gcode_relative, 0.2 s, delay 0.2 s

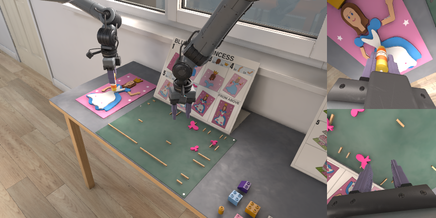R 102 -398 784, 0 0 -100, -48 88 0, 44. L 229 -15 799, -1 0 -100, -94 -34 0, 26. Base. Camera -641 -607 1391, 75 28 -60, 36 -93 0

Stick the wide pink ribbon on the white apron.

T1 G91 G1 X16.4 Y-8.2 Z0.2
T2 G91 G1 X0.0 Y0.0 Z0.0 A0.0 B0.0 C0.0 S15.0
